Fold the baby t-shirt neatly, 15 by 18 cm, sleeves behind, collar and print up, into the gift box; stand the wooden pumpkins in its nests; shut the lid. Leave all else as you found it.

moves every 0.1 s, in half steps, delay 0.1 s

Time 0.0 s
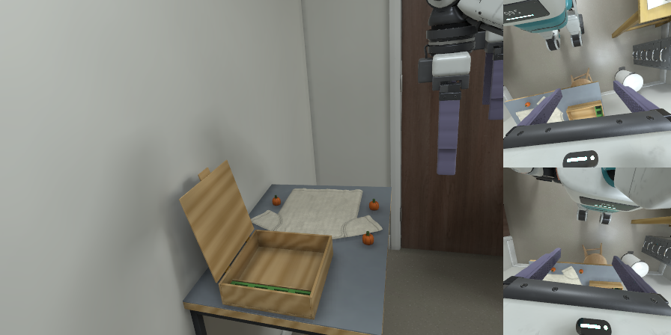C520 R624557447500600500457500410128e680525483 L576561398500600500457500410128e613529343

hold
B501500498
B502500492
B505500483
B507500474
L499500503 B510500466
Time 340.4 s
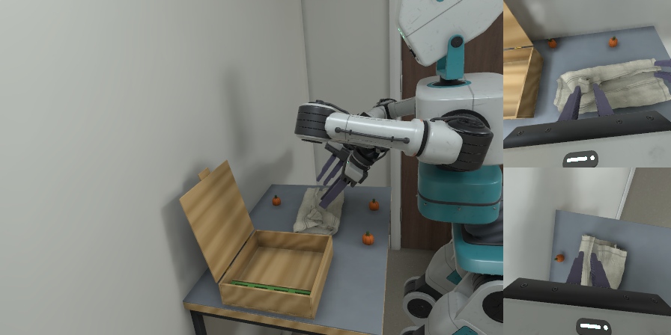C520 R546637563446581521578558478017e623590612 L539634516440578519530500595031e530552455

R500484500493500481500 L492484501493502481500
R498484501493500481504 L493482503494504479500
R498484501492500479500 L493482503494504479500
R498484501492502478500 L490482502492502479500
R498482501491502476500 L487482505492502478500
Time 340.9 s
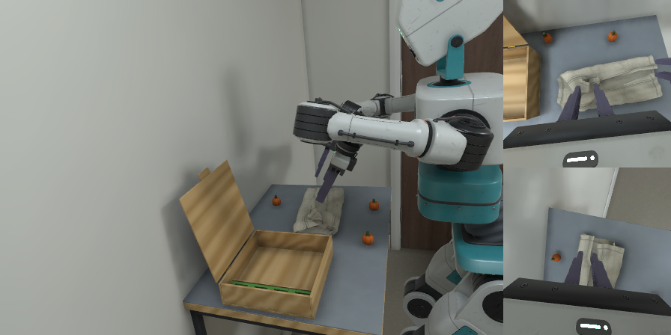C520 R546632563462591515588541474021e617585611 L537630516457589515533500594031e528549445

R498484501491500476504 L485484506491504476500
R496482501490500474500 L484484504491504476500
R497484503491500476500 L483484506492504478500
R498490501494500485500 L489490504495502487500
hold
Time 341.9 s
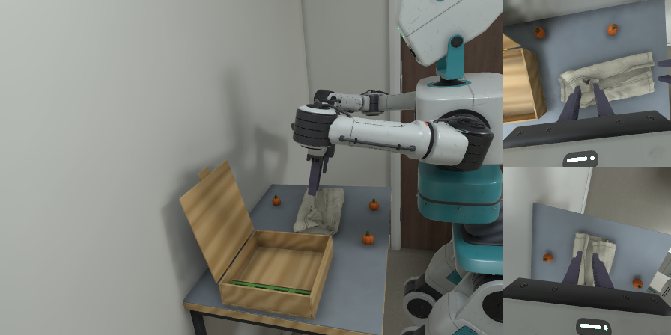C520 R546627564486599505596515475025e609580608 L532625518482598507536500593031e527551441

R505500507504474500500 L476522511497500493493
R505500507505474502500 L478522510497500493500
R505500507505476502500 L482522509497500491500
R505500507505476502500 L486522507497500491500
R505500507505474502500 L487524505499500492497
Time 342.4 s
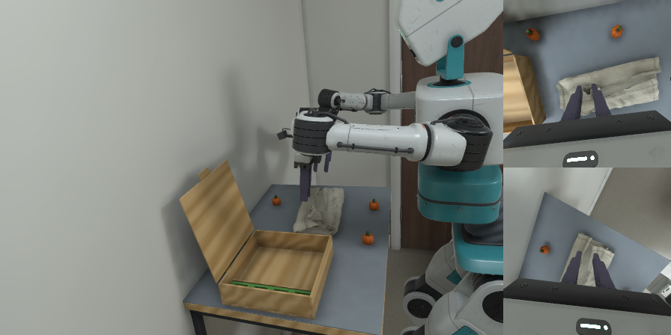C520 R547627566483598506599517500028e613580610 L525631521490599504536500593024e526556444

R507500506505474502500 L491524503498500490500
R505500502505476502503 L493526503496500489500
R503500503505476502500 L494528502496500489500
R504500505507476502500 L496528501495500487500
R505500502507476502500 L496522501496500489500
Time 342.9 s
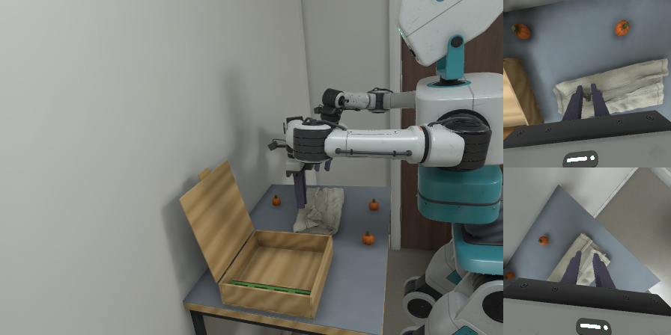C520 R548627567479598506595519524031e616580612 L523639522500600500536500593021e526562447

R504500500505476502500 L500516500497500493500
R503500501505478502500 L504508499498500494500
R502500499508478504500 L509504497
R504500499508476504500 L517502494499500498500
R504500499507474502503 L522502492499500498500
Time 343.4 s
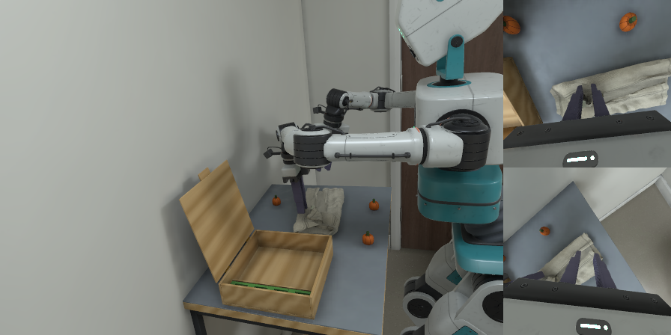C520 R549627567475597507587519546031e619579613 L524642522508600497536500593021e526565449

R504500499507474502500 L528502490499500498500
R504500499508474504500 L530502489499500498500
R503500497510474505500e511494507 L529500487
R503500497510472505500 L530500489499500498500
R505498496510472503500 L528502490
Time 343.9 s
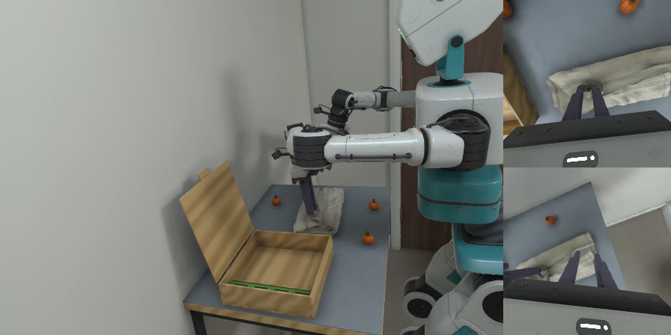C520 R550627567470595508572517568034e621579614 L531643519509600497536500593021e526565446

R505500496510472503500 L528502490e500490494
R503500497510472505500 L529500487e500490494
R503500497510474505500 L529500487
R505500496510474503500 L528500490
R505500496510476503503 L524500491
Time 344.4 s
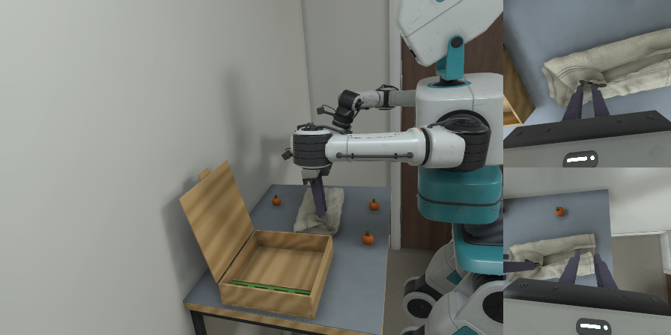C520 R551627566464593509550511586034e624578616 L539643515510599497536500593021e525563444

R505500496510478505500 L519500493
R504502494510478505500 L513500495
R502502495508480504500 L506494498
R503500497508484504500 L500488500501498502500
R505500496506486504500 L498480501
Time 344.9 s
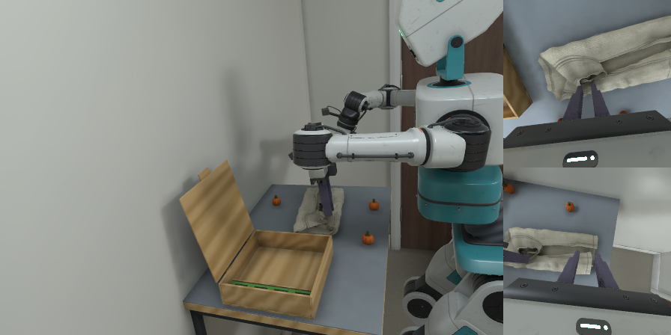C520 R552627565459591509530504595037e627578616 L544643514510599497536500593021e525563443

R502500495506488504500 L498472501500498504503
R502500495504490505500 L498466501500498506500
R502500495501494504500 L499466503502498506504
R500500496501496504500 L497470503501496504500
R500500494501496504500 L494476502501496504500
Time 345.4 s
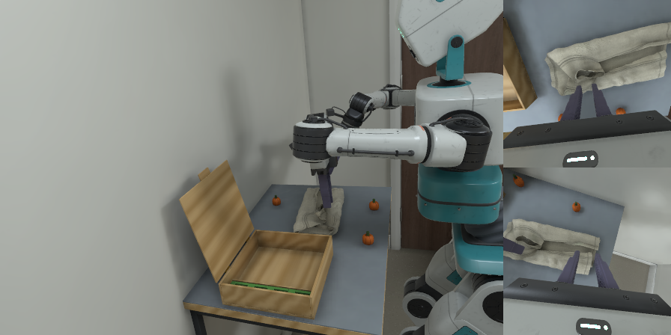C520 R553627563454589508520501598037e629578617 L543635514505600498534500594025e526558442

R500502494501498504500 L491482503502498506500
R500502494500498504500 L484486508502496506505
R500502489500498504500 L475490514502496506500
R499502492500498504500 L471492515502496506500
R498502494 L479494508
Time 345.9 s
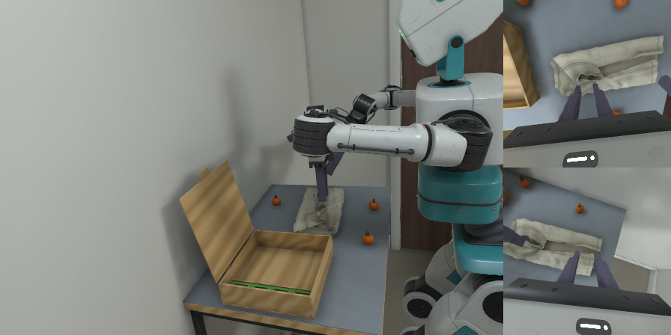C520 R553627561451587508517501599037e629579617 L539630516500600500531500595030e526555442

hold
hold
hold
hold
L488508507499502498500
L475514514499502498497
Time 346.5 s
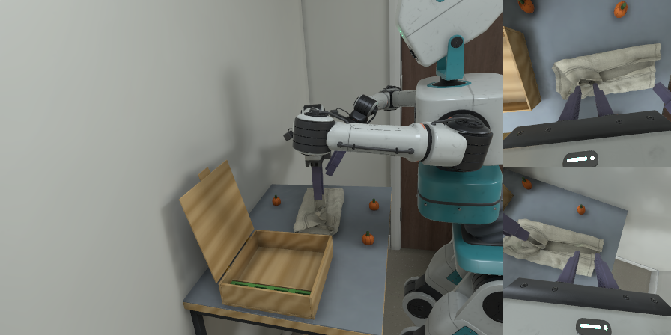C520 R553627561450586507516501599037e629580617 L537629517499600500530500595030e526555443

L474518516499502498500
L476518515500504500500
L479518512
L484518508501502502500
L489520506
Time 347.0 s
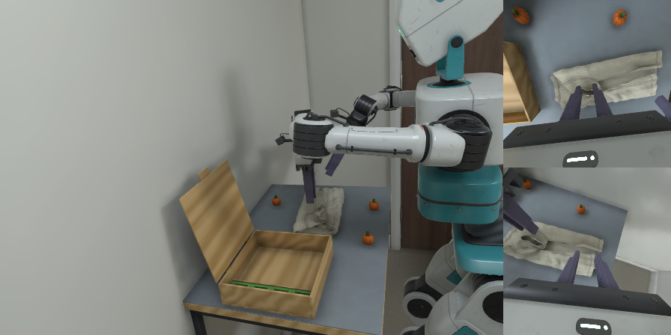C520 R553627561450586507516501599037e629580617 L530634521501600500532500595027e526558446

L493520505
L496522501
L500524500
L502526499
L502526499
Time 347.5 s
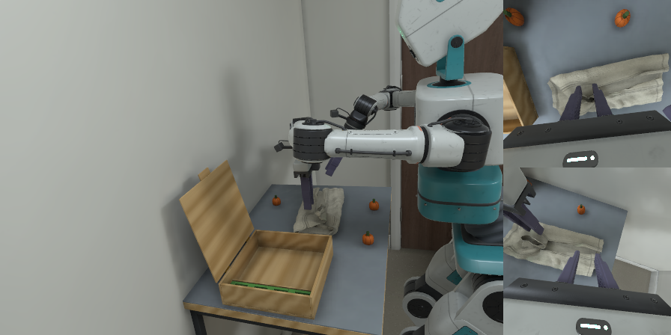C520 R553627561450586507516501599037e629580617 L529640522500600500533500594027e526562447

L504524499
L506520498
L507512497
L511508496
L515508494
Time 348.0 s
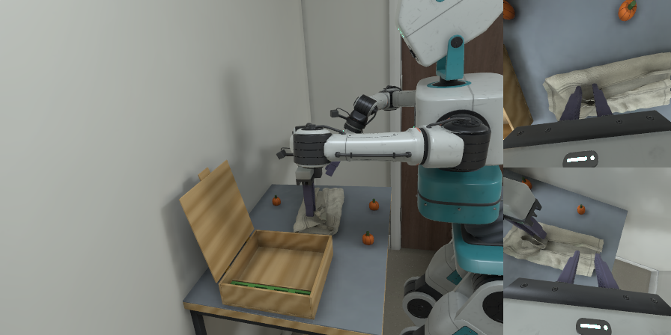C520 R553627561450586507516501599037e629580617 L530646521500600500533500594027e526564447

L519506493
L521504492
L521504492
L519504493
L518504491
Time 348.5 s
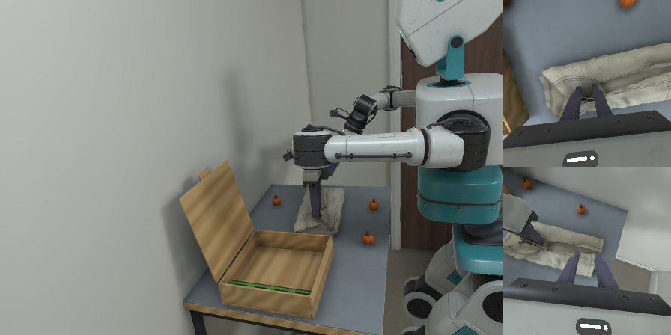C520 R553627561450586507516501599037e629580617 L535647519500600500533500594027e526565446

L520504490
L521504492
L521502492
L521502492e501494502
L517502494e501494502
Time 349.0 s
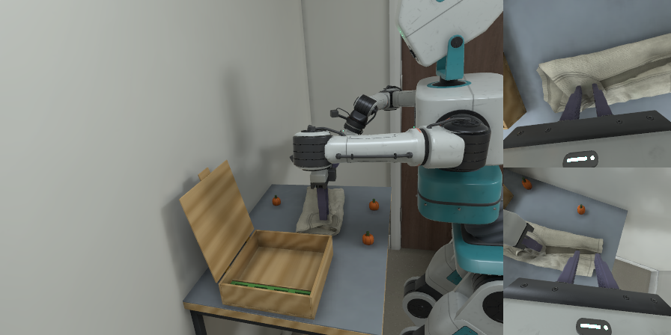C520 R553627561450586507516501599037e629580617 L540648517500600500533500595027e526565445

L515502494e501496502
L511502496
L506500498
hold
L500502500
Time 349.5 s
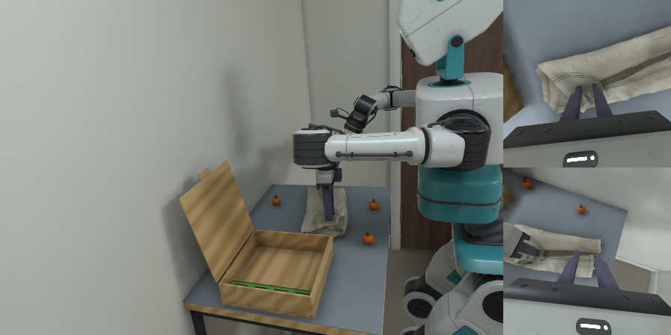C520 R553627561450586507516501599037e629579617 L544649516500600500533500594027e526564445

hold
hold
L502496499
L502490499
L500482500
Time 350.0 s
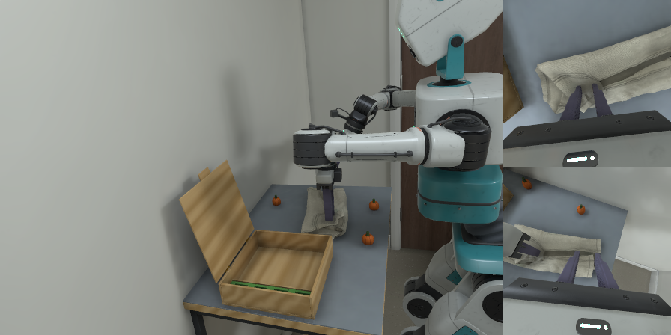C520 R553627561450586507516501599037e629579617 L544648516500600500533500594027e526564445

L502476499
L502472499
L502470499
L502470499
L500472500
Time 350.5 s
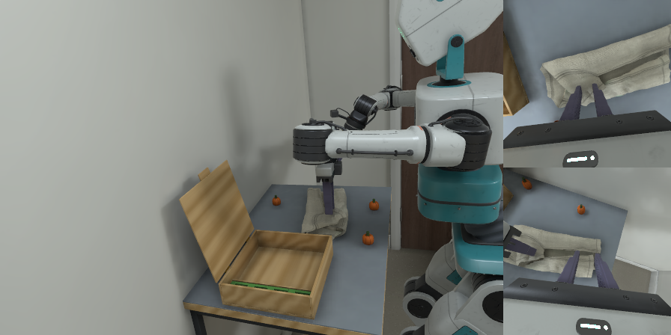C520 R553627561450586507516501599037e629579617 L545642516500600500533500594027e526560444

L496474501
L493476503
L485478506
L479478508500498500504
L476478509
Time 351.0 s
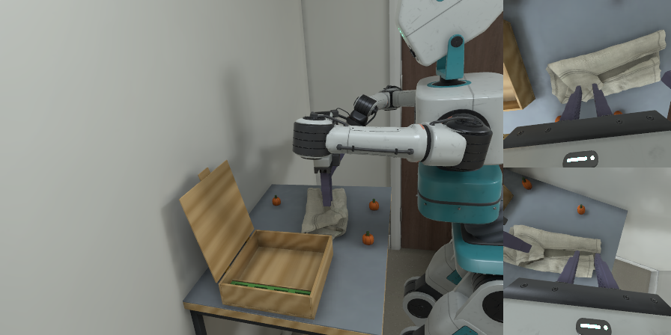C520 R553627561450586507516501599037e629579617 L543635516500600500533500594027e526557444

L470478511500498500507
L466478513500496500500
L469480514500496500500
L480488510
hold
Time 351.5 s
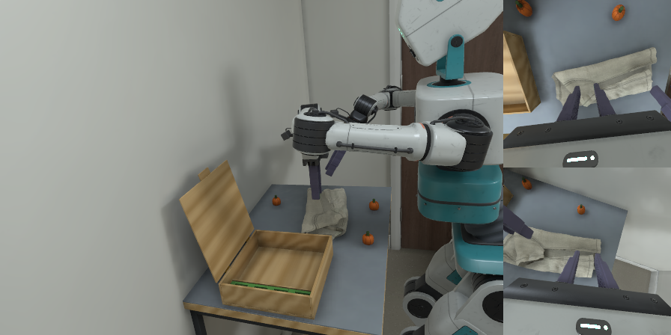C520 R553627561450586507516501599037e629579617 L535629519500600500530500595034e527555445

hold
hold
R502502499501500502500 L483500506501498502500
L467500514501496504503
R501504497499500503500 L463500520502494506500
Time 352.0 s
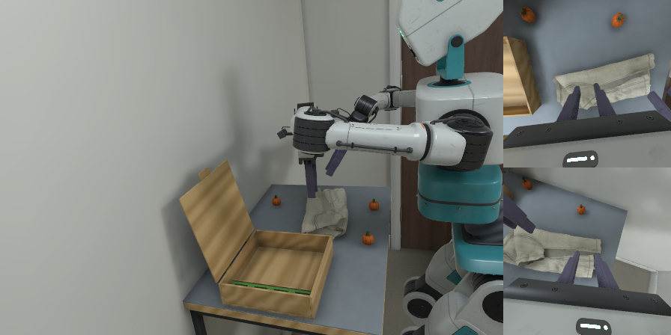C520 R553628561449586508516501599037e629580617 L531628521499600500529500596034e527555445

R500504496500500504500 L465500521502494506500
R499504496500498504500 L467500521500496506500
R498504494499498503500 L468500518500496506500
R498504494498498501500 L475500518501496504500
R498502494499498503500 L478500517501496504500
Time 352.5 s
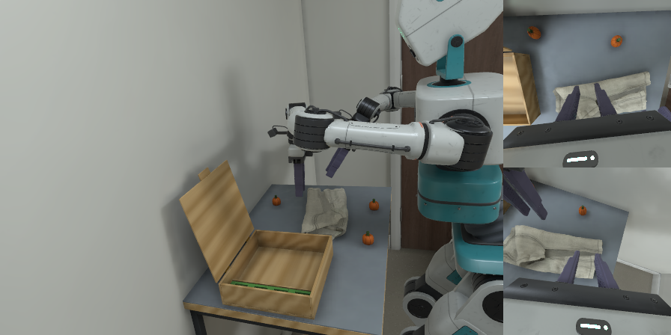C520 R553629559447584506515502599037e630581617 L522628526494600501524501597037e528555450

R498502494499498503500 L484500514501496504500
R498504494 L488500515501496504500
R497504493498498501500 L492500514501496504500
R497504493 L497502514501496504500
R495506493 L500502517500496504500
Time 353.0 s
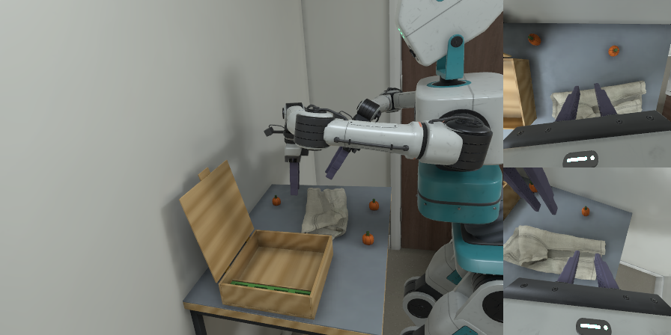C520 R552630558445584504514504599037e630582617 L519628530491600502520500598037e529556454

R495506491e489498498 L501504519499496503500
R494506489498498501500 L502506523499496503500
R494504489 L505508526499496503500
R493504488 L509508529499496503500
R493504486499498498500 L509508531499496503500
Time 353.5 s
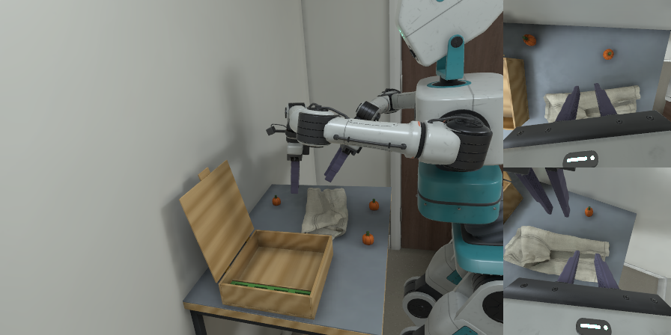C520 R551631555445583503513505599037e628582616 L520630537488599500516502599037e531556461

R493506486 L510508533499496503500
R491506486 L513510534499496503500
R490506485498498501500 L515512535499496503500
R490506485 L514512537499496503500
R489506483 L515512539499496503500
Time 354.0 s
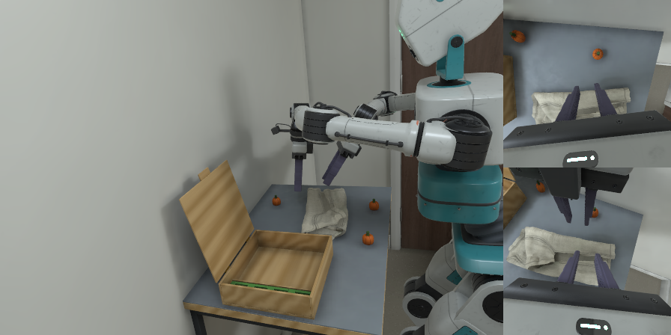C520 R548633551445584501511506599037e623584614 L523632546486599498512504599037e535558472

R490506485 L516510537498498501500
R494504489 L510506522498498501500
hold
hold
hold
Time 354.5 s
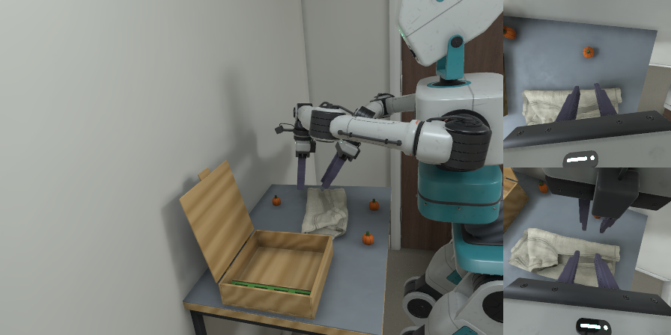C520 R547634548445584501511506599037e620585612 L526634552486599496510506599037e541560480

L500500500 B500500499
B500500489
B500500472
R503500503 L503500503 B500500457
L503500503500502500500 B500500451
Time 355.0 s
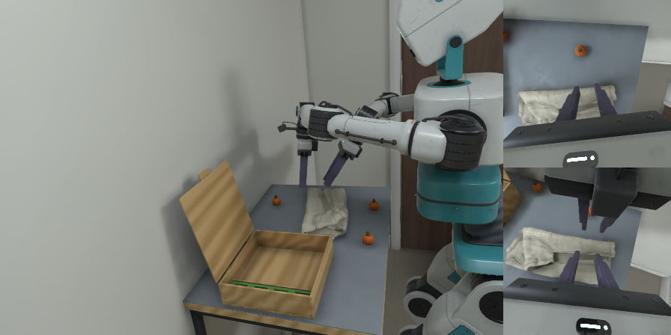C520 R550634553446584504517506598037e625585613 L530634558486599497516505599037e540560484

B500500456
B500500470
R497500499
L497500499
hold
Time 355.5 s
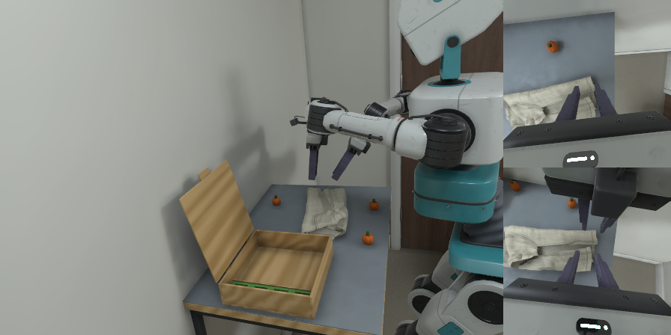C520 R559634563446584510528506596037e643585614 L539634570485599499528505596037e542560497

hold
R500500500
hold
hold
R501510502 L501510502
R503518501498500501500 L501520502498498501500
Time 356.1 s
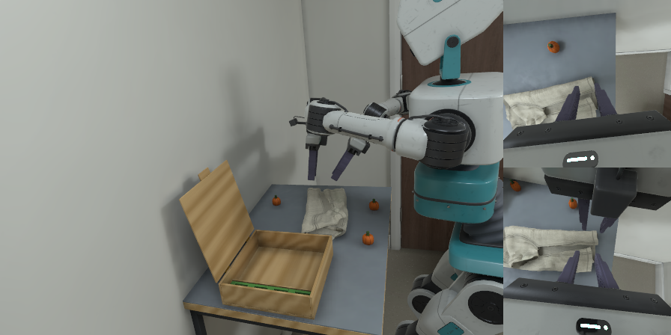C520 R559634563446584510527506596037e642585614 L539634570485599499527505596037e541560496

R503522503 L503524503
R503522503498500501500 L503522503498498501500
R501522502498500501500 L503522501
R501522502498500501500 L501522502498500501500
R501522502498500501500 L501522504496498501500
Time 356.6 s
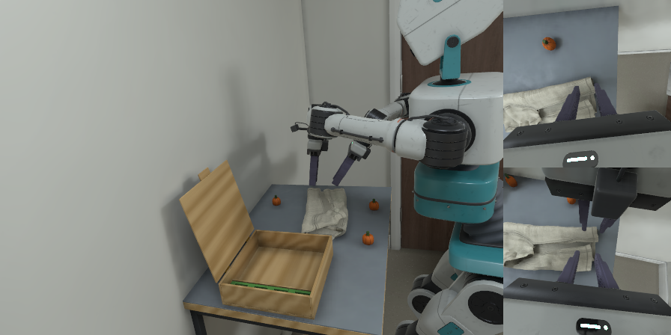C520 R559640563446584509527508596037e645588614 L539641571485599497526507596037e543564498

R501520504498500501500 L501522504
R503520503498500501500 L501522502498500501500
R503522503498500501500 L501522502498500501500
R501522502498500501500 L503522503498498501500
R501520502498500501500 L503522503498498501500
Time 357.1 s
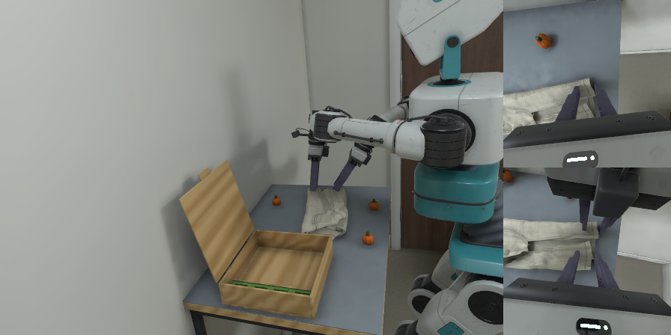C520 R560646564445583507527509596037e648591614 L540647572484599494525510596037e546568501

R501512502
hold
L500500500
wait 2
R500502500 L500502500
R498504501 L500506500
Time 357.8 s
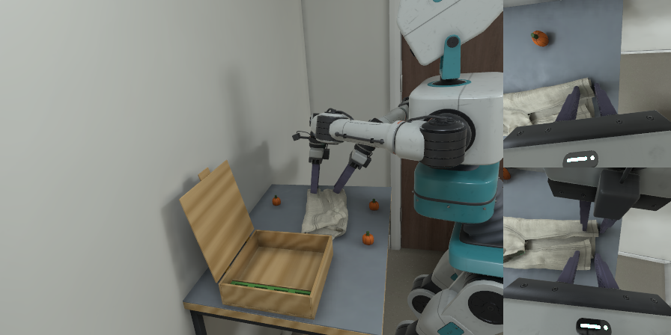C520 R560648564445583507527510596037e649592614 L540649572484599493524510596037e548570502

R497504499 L497508499
R497504499 L497508499
R498504501 L500506500
R496506501 L500506500
R496506500 L500508500
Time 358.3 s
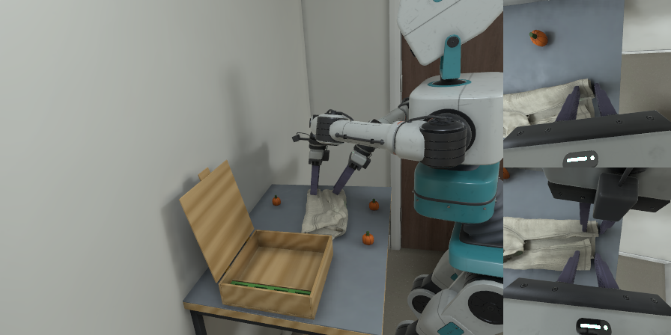C520 R559649564445583507527510596037e649593613 L540651572484599494524510596037e548570502

R496506500500500500495 L500508500500500500497
R496504500 L499508498
R496506500498500501490 L499506496498500501492
R495506498 L498506494
R496504495500500500490 L497506493498500501494
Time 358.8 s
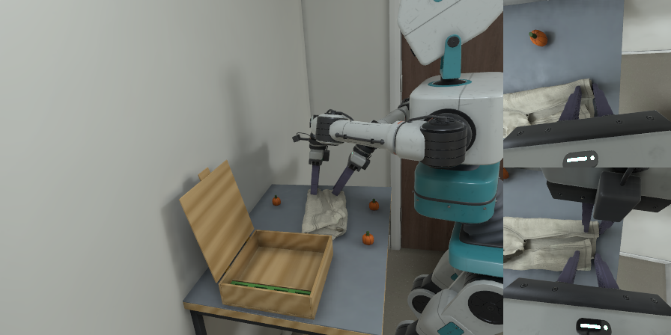C520 R559650564445583507528510596033e648593613 L540651572484598494524510596029e547570502

R495504493499500498495
R496504495499500498490 L497506493500500500495
R499504496498500501490 L498506494
R498504494498500501490 L498508494499500498495
R498506494
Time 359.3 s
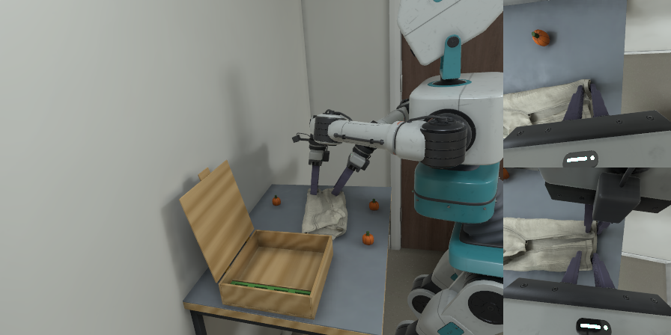C520 R558650563445583507528510595025e647594613 L539651570484598494524510596015e546570501

R497506499502500499491 L499508496500500500495
R499506498 L498506494
R499506496499500498500 L498508494500500500497
R500506496 L498508494
R499506498 L498508494
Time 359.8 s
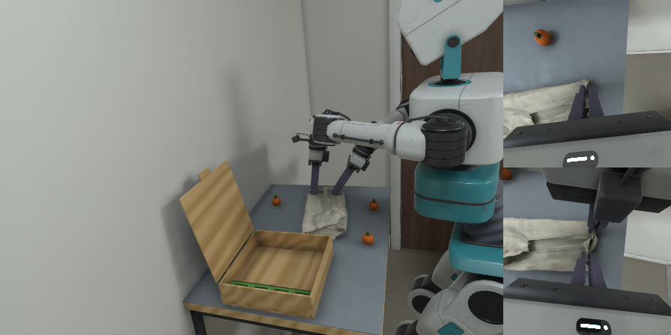C520 R557650562445583507528511596008e646594612 L539651569484599494524510597008e545570500

R499506496
R499508496 L500508494
hold
hold
hold
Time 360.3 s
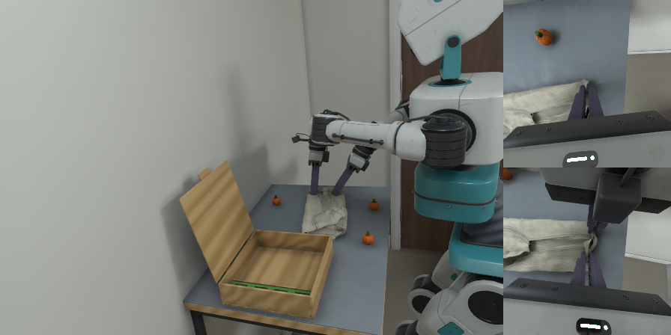C520 R557650561445583507528510596008e645595612 L539651569484599494524510597008e544569499

L499506498
R502506499
L499508498
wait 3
R501500497 L499500496498500501500
R501492497 L498490494
R499484496501498497495 L498484494497500499500
R498478494 L498480494
R497478493 L499480492502500499500
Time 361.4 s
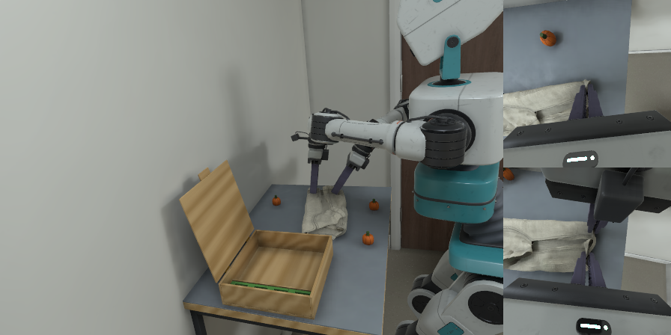C520 R557647560446584507527510596007e644594612 L539648568484598493524511596006e543568499

R499478492 L498478490
R498478490502500499500 L497478491
R498478490 L498478490
R498478488502500499500 L497478486502500499500
R497474486 L496474484504500499500
